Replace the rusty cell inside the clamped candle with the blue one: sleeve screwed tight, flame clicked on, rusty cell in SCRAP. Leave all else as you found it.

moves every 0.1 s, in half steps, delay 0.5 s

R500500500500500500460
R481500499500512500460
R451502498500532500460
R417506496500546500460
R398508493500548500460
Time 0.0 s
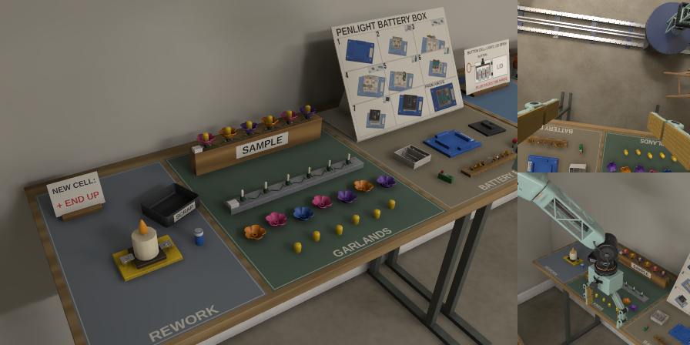C534 R625604420500600500414500448176e605445331

R390508492500548500460
R389508493500548500460
R389508493498548501460
R389508493499548503460
R389508493499548503500
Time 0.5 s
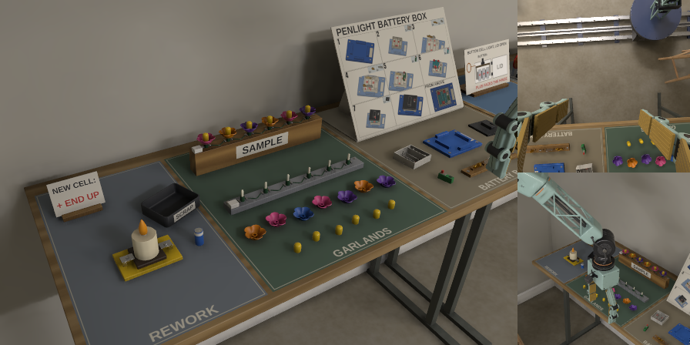C534 R610605419500600500403500475133e597443331

R389508493499548503500
R387508494499548503500
R389508493501550502500
R389508493501550502500
R389508493500548504500
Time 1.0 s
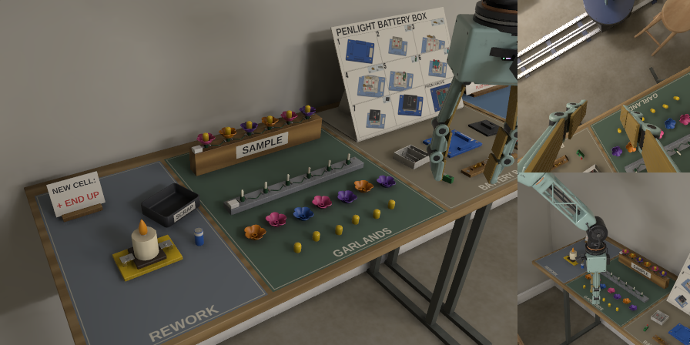C534 R580607418501600500402501519064e580442331

R389508493500548504500
R390508492500548504500
R389508493501548502500
R389508493501548502500
R387508494501548502500
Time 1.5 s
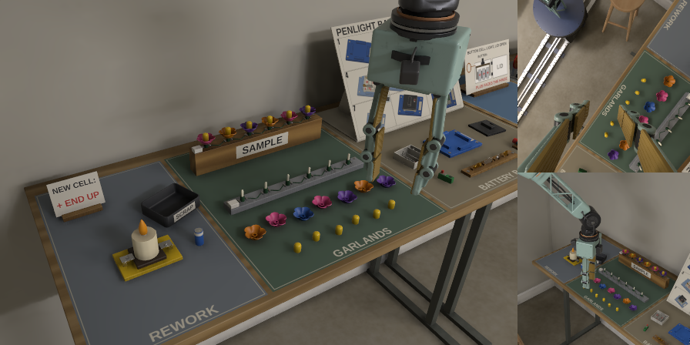C534 R551609416501600500420501560064e563444331

R389508493500548504500
R389510493500548504500
R389508493502550503500
R389508493501550502500
R389508493501548502500
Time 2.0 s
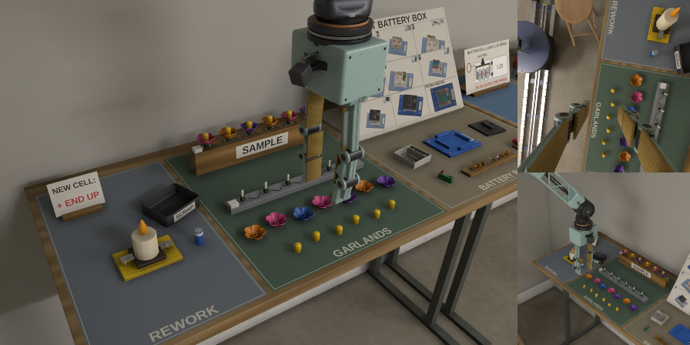C534 R524611414502600500450501587064e549446331

R390508495500548504500
R389508493502548503500
R389510493502548503500
R387510494502548503500
R391512494502548503500
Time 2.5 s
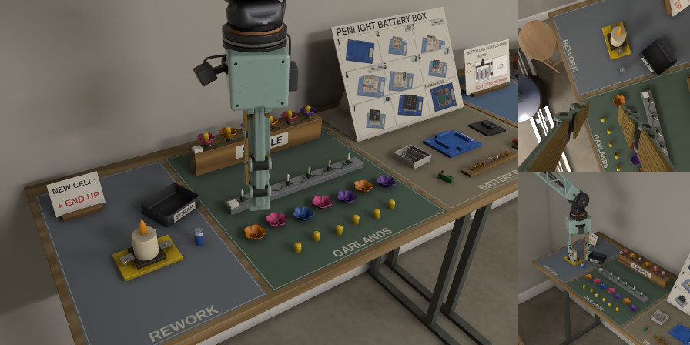C534 R495613413502600500494500600064e532452330

R396520494501548502500
R413528496501548502500
R439534497502548503500
R469528497500536504500
R488512500500518504500
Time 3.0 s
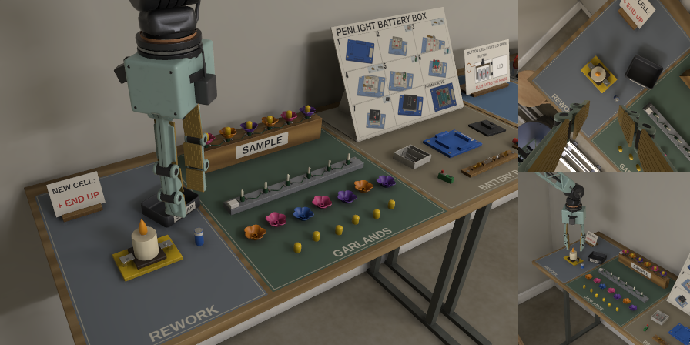C534 R466615411501600500537500593064e515460329

hold
hold
R501504502501498502500
R500526504
R498548505
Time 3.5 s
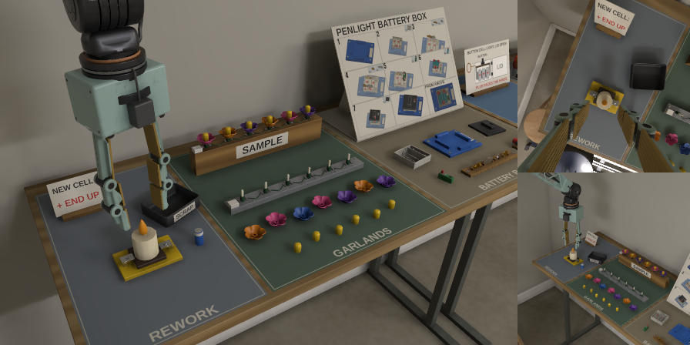C534 R449622410501600499569499572064e502471329

R497568506
R497570504
R499560503
R500546500
R500524500
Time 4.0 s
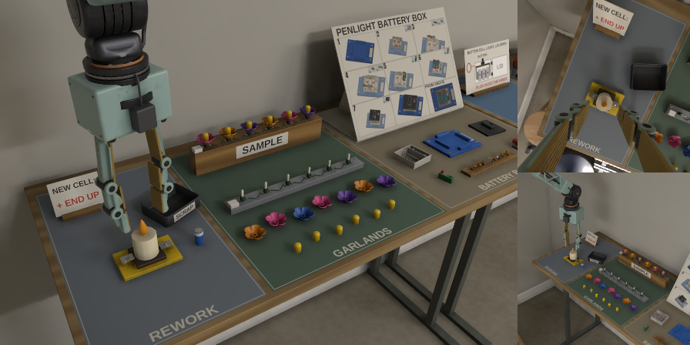C534 R449625411500600500570500572064e502472330

hold
hold
R500498500500500500466
R500500500
hold
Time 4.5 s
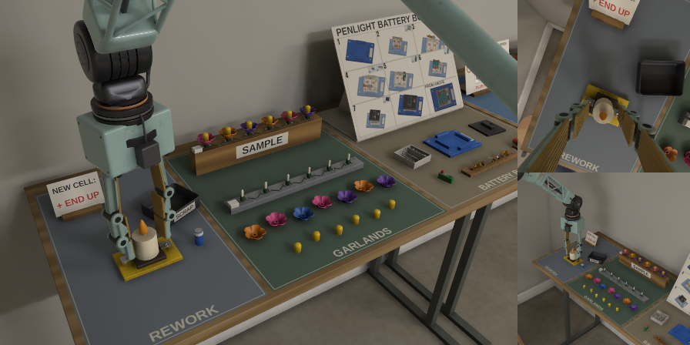C534 R448640411500600499570500572064e500482335

hold
hold
hold
hold
hold
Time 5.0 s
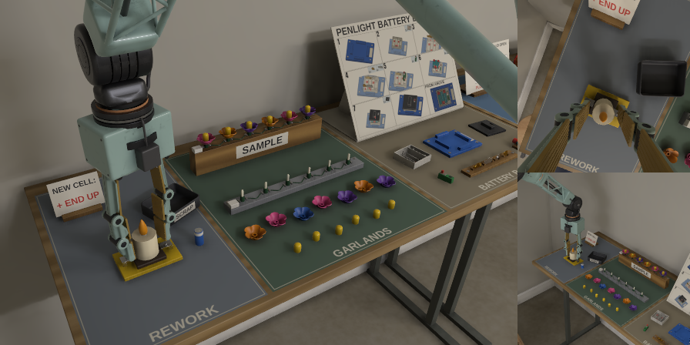C534 R448640411500600500570500572058e499483335

R501500502500466500500
R501500502501430502500
R500500500501414502500
R500500500500414500500
R500500500500414500500
R501500502500414500500
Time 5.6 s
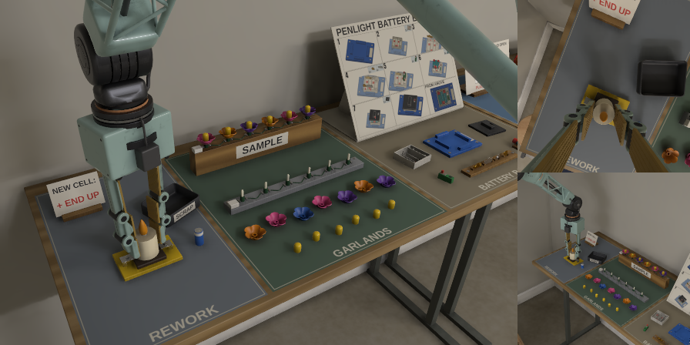C534 R448640411500600499570500572042e499482335

R501500502500416500500
R500500500502416499500
R500500500500416500500
R500500500500414500500
R500500500500414500500
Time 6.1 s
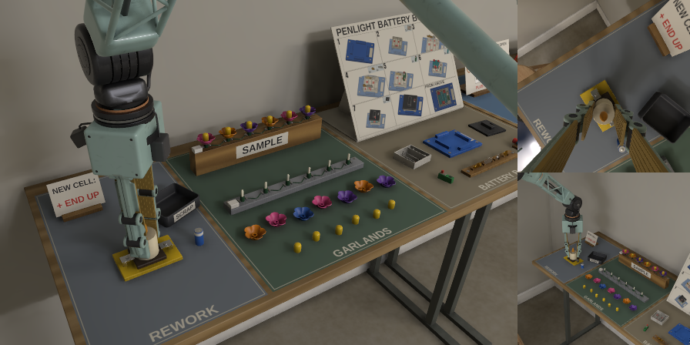C534 R448640411500600500506500600042e500482335

R500500500500416500500
R500500500500416500500
R502500499500416500500
R502500499500414500500
R502500499500414500500
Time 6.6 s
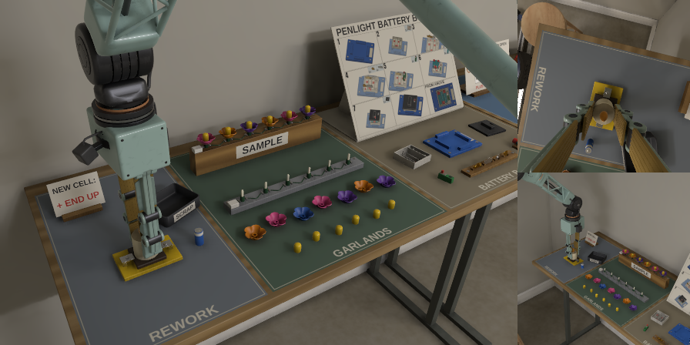C534 R448640411500600500428500569042e499482335

R502500499500416500500
R502500499500416500500
R502500499500416500500
R502500499500416500500
R502500499500416500500
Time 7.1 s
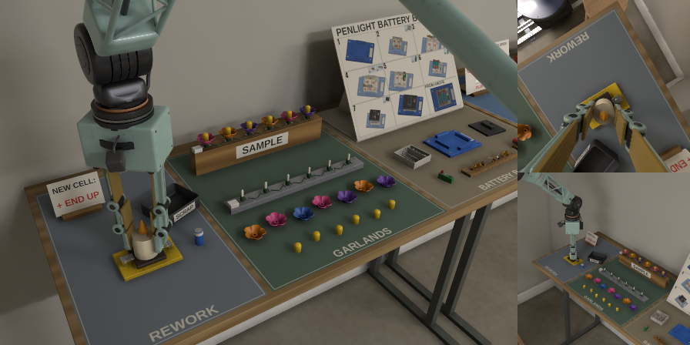C534 R448640411500600500400500498042e499482335

R502500499500416500500
R502500499500414500500
R503500501500414500500
R503500501500416500500
R503500501500416500500
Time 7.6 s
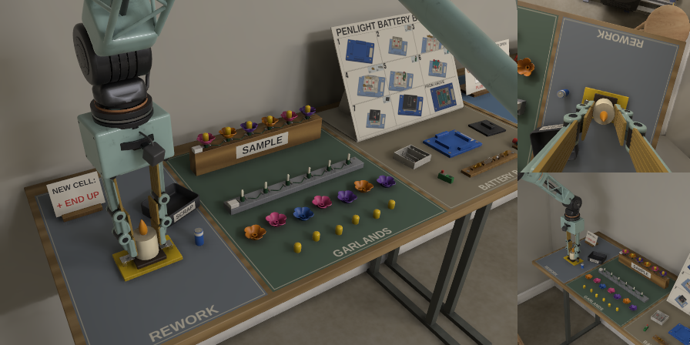C534 R448640411500600500425500434042e499482335

R503500501500416500500
R503500501500414500500
R503500501500414500500
R503500501500416500500
R503500501500416500500
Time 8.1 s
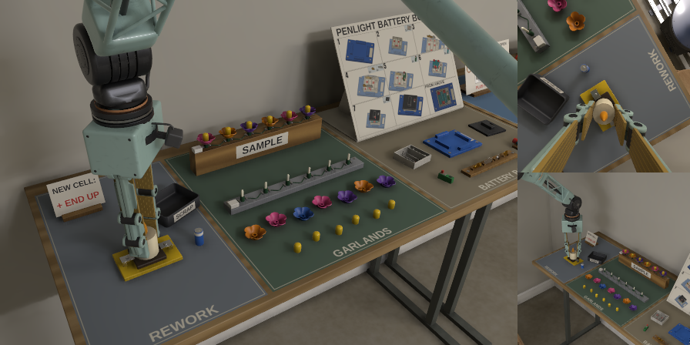C534 R448640411500600500500500400042e499482334

R501500502500416500500
R501500502500416500500
R501500502500416500500
R501500502500414500500
R501500502500414500500
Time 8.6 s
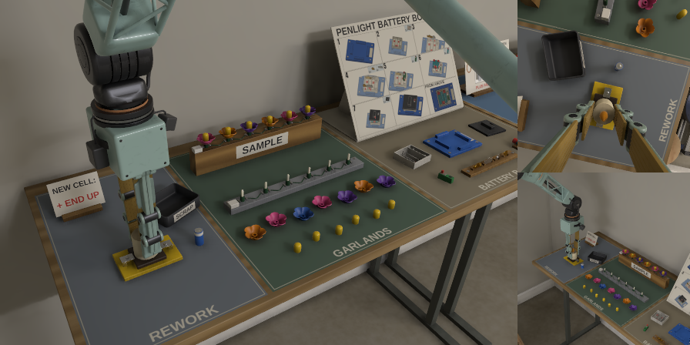C534 R448640411500600500571500430042e500482334

R501500502500416500500
R501500502500434500511
R501500502500468500500
R501500502500492500500
hold
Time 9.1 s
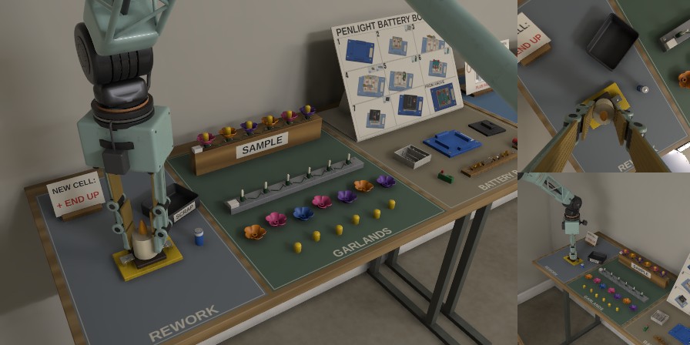C534 R448640411500600500600500492042e500482335

R500500500500520500500
R500500500500552500500
R500500500500576500500
R500500500500584500500
R500500500500584500500
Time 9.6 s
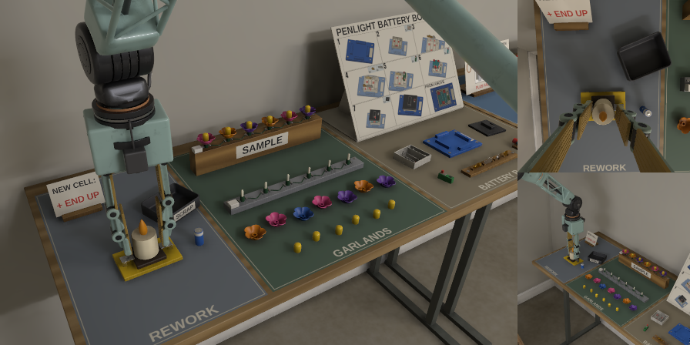C534 R448640412500600500593500537053e500482335

R500500500500584500500
R500500500500584500500
R500500500500584500500
R500500500500584500500
R500498500500584500500
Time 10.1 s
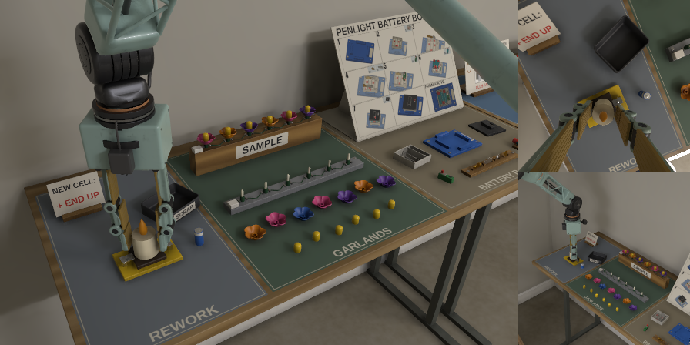C534 R448640411500600500600500490053e500482335

R500500500500584500500
R500500500499584498500
R500500500499584498500
R498500501500584500500
R499500498500584500500
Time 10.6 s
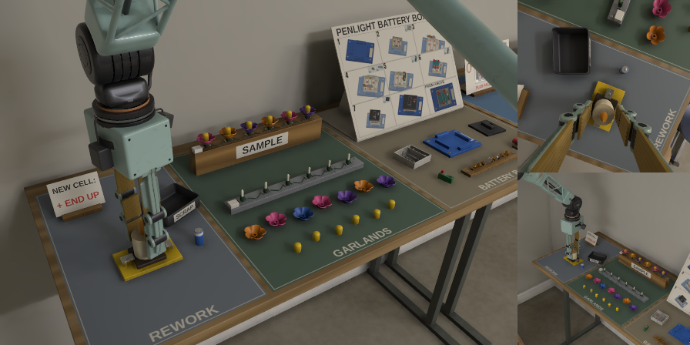C534 R448640411500600500564500424053e500482335

R500500500500584500500
R500500500500584500500
R500500500500584500500
R500500500500584500500
R500500500500584500500
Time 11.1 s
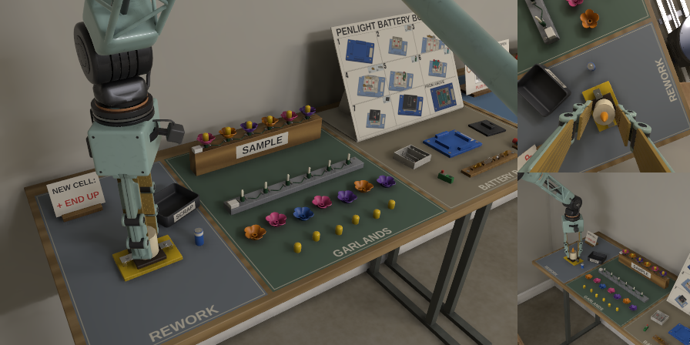C534 R448640411500600500492500400053e500482335

R500500500500584500500
R500500500500584500500
R500500500500584500500
R500500500500582500500
R500500500500582500500
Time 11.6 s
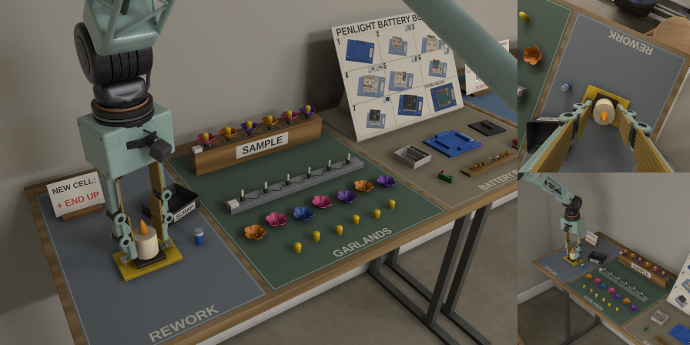C534 R448640411500600500420500440053e500482335

R500500500500584500500
R500500500500584500500
R500500500500584500500
R500500500500580500500
R500500500500554500500
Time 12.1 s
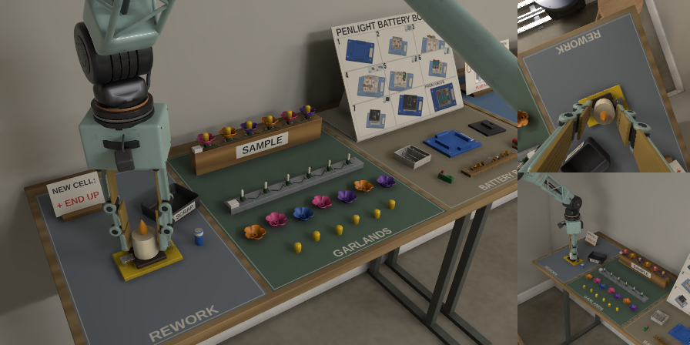C534 R448640411500600500400500505053e500482335

R500500500
hold
R500500500500498500477
R500500500
R500500500500500500500
